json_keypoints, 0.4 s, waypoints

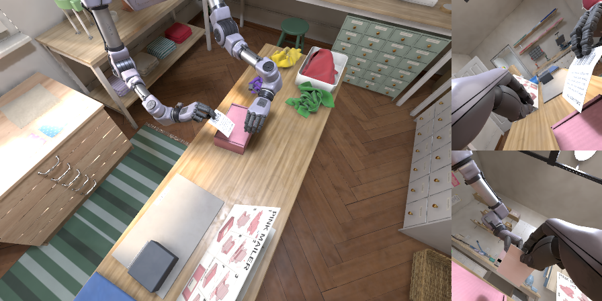R 531 -80 988, 69 62 -38, 28 25 93, 0, tips 16 42 124, 21 54 125, 5 52 125, -12 43 55, -28 40 51. L 668 3 974, 24 -52 -82, -35 74 -57, 0, tips 14 -42 123, 21 -52 125, 5 -50 125, -11 -51 121, -29 -52 110. Base. Camera 1018 -362 1669, -41 29 -87, 61 80 -2
{"right": {"points": [448.0, -154.5, 1032.5, 527.9, -82.6, 978.3, 533.5, -77.6, 996.8], "thumb": [15.5, 42.0, 123.8], "index": [21.1, 54.4, 124.5], "middle": [5.0, 52.2, 124.8], "ring": [-11.8, 43.4, 55.4], "little": [-27.7, 40.1, 50.7]}, "left": {"points": [638.3, 65.1, 1072.0, 664.1, 10.1, 968.1, 671.2, -4.7, 979.6], "thumb": [14.1, -41.8, 123.0], "index": [20.8, -51.6, 125.4], "middle": [5.0, -50.1, 125.4], "ring": [-11.1, -51.1, 121.4], "little": [-29.0, -51.7, 109.7]}, "base": [0.0, 0.0, 0.000]}

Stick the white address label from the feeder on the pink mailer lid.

{"right": {"points": [447.9, -154.4, 1032.5, 527.7, -82.6, 978.0, 533.4, -77.4, 997.0], "thumb": [17.1, 50.2, 120.9], "index": [21.0, 50.7, 123.7], "middle": [5.0, 48.0, 123.2], "ring": [-11.6, 43.5, 55.3], "little": [-27.3, 39.4, 51.2]}, "left": {"points": [638.3, 65.2, 1072.0, 664.1, 10.3, 968.0, 671.2, -4.5, 979.5], "thumb": [14.6, -43.7, 122.7], "index": [20.8, -48.6, 124.9], "middle": [5.0, -49.2, 124.7], "ring": [-11.5, -51.1, 121.4]}, "base": [-32.7, 52.8, 0.019]}
